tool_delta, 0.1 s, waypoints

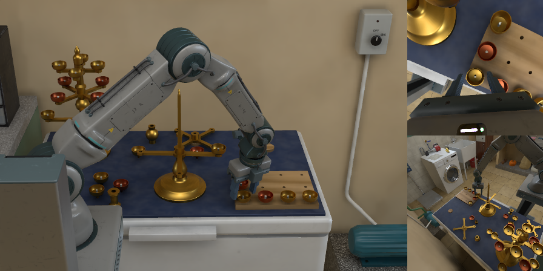R 123 963 1398, -11 98 18, 86 1 51, 55. Base. Camera 1019, 1 49 87, 100 -1 0

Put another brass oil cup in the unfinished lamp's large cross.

R499501512500500500500 B500500500
